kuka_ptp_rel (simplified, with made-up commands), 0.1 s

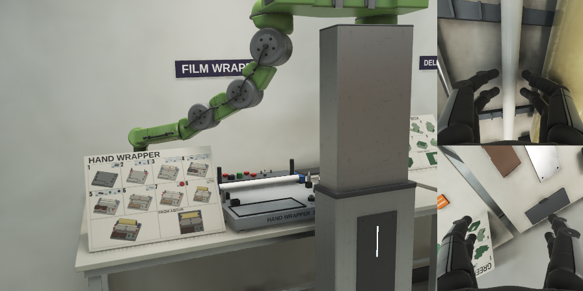R joints 35 18 70 30 105 165 14, 498 -490 314, 0 0 -100, 56 83 0, 126, tips 18 -74 147, 18 74 147, -18 74 147, -18 -74 147. L joints 47 34 19 28 163 88 -79, 501 591 35, 19 -2 -98, 98 -7 19, 38, tips 18 27 146, 18 -27 147, -18 -27 146, -18 27 146. Torso joints 837. Base. Camera -988 717 462, 94 -29 -15, -30 -95 -4

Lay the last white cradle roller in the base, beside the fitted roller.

L: PTP_REL {A1 0.05, A2 0.28, A3 -0.30, A4 -0.20, A5 0.12, A6 -0.27, A7 0.02}
L: GRIP(37.7)
